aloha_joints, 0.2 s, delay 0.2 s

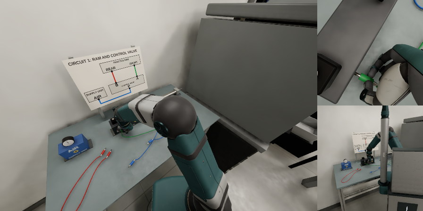R joints -49 27 104 38 113, 398 432 39, -17 65 -74, 43 -63 -65, 1, tips 17 36 107, 19 58 108, 6 45 63. Torso joints 552. Base. Camera 22 174 658, 72 1 -69, 2 -100 0
[-0.862, 0.470, 1.821, 0.665, 1.978, 0.01, 0.017, 0.036, 0.107, 0.019, 0.058, 0.108, 0.006, 0.045, 0.063, 0.552, 0.000, 0.000, 0.000]

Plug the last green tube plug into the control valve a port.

[-0.863, 0.480, 1.802, 0.676, 1.993, 0.00, 0.020, 0.053, 0.096, 0.021, 0.044, 0.099, 0.006, 0.045, 0.063, 0.552, 0.000, 0.000, 0.000]
